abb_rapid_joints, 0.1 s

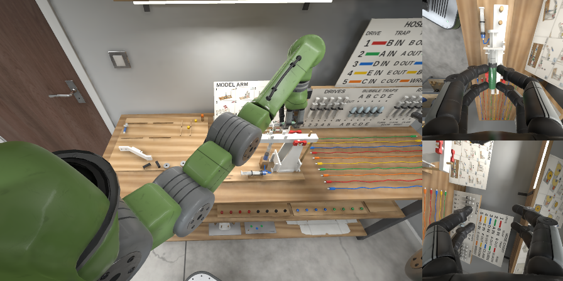R joints 26 40 32 69 101 -115 -6, 685 -258 504, 67 66 -33, 14 33 94, 70, tips 18 -43 146, 18 43 146, -18 43 147, -18 -44 146. L joints -13 53 40 22 61 -142 -80, 661 26 315, 7 -10 -99, 87 49 1, 12, tips 18 13 147, 18 -14 146, -18 -14 146, -18 14 146. Torso joints 784. Base. Head 29 49. Camera 84 26 780, 59 32 -74, 48 -88 0
T_ROB_R: MoveAbsJ [25.8,39.6,31.9,69.3,100.7,-114.8,-6.3], vmax, fine, tool0;
T_ROB_R: g_MoveTo 69.8;
T_ROB_R: Set_thumb [18.4,-43.1,146.3];
T_ROB_R: Set_index [18.4,42.7,146.4];
T_ROB_R: Set_middle [-18.4,43.5,146.5];
T_ROB_R: Set_ring [-18.4,-43.5,146.5];
T_ROB_L: MoveAbsJ [-13.3,53.0,39.8,22.0,60.9,-141.8,-79.9], vmax, fine, tool0;
T_ROB_L: g_MoveTo 11.9;
T_ROB_L: Set_thumb [18.0,13.5,146.7];
T_ROB_L: Set_index [18.4,-14.4,146.3];
T_ROB_L: Set_middle [-18.4,-14.2,146.1];
T_ROB_L: Set_ring [-18.4,13.9,146.1];
Set_torso [784.3];
Set_base [0.0,0.0,0.0];
Set_head [28.7,48.6];

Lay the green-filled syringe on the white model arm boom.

T_ROB_R: MoveAbsJ [25.3,39.6,31.8,69.4,100.2,-114.7,-6.2], vmax, fine, tool0;
T_ROB_R: g_MoveTo 69.6;
T_ROB_R: Set_thumb [18.2,-42.5,146.3];
T_ROB_R: Set_index [18.4,43.6,146.4];
T_ROB_R: Set_ring [-18.4,-43.2,146.4];
T_ROB_L: MoveAbsJ [-12.9,53.1,39.5,22.0,61.0,-141.7,-80.1], vmax, fine, tool0;
T_ROB_L: g_MoveTo 0.0;
T_ROB_L: Set_thumb [17.7,7.1,144.4];
T_ROB_L: Set_index [19.4,-5.8,143.3];
T_ROB_L: Set_middle [-17.4,-6.1,144.0];
T_ROB_L: Set_ring [-17.4,6.1,143.2];
Set_base [0.4,-0.1,0.0];
Set_head [28.8,48.6];
